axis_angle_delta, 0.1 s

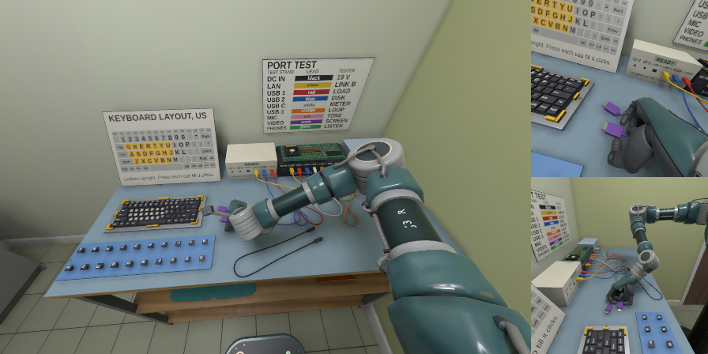R 490 103 -4, 5 41 -91, 99 -12 0, 15, tips 18 26 106, 17 68 108, 7 44 74, -10 40 66, -21 39 60. Base. Head -4 45. Camera 134 -8 572, 70 -5 -71, -7 -100 0

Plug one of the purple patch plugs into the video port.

position: -0.2 0.1 0.0; rotation: -0.32 0.88 -0.34 0.2; gripper: 0.8; thumb: 0.0 0.4 0.0; index: 0.0 -0.5 0.1; middle: 0.0 0.1 0.0; ring: 0.0 -0.1 0.0; little: 0.0 0.0 0.0
base: 0.0 0.0 0.0
